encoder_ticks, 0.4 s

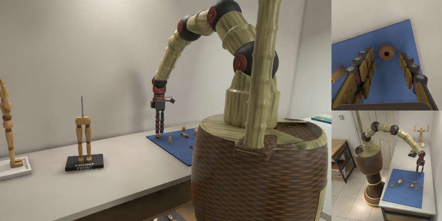R joints 32 48 37 50 0 44 -81, 637 -384 889, 0 0 -100, 74 -67 0, 45. Torso joints 377. Base. Camera -144 776 1341, 52 -82 -24, -84 -54 3
2417,2592,2474,2618,2052,2553,1129,45,377,0,0,2048

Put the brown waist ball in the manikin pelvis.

2416,2597,2474,2616,2052,2550,1130,45,377,0,0,2048
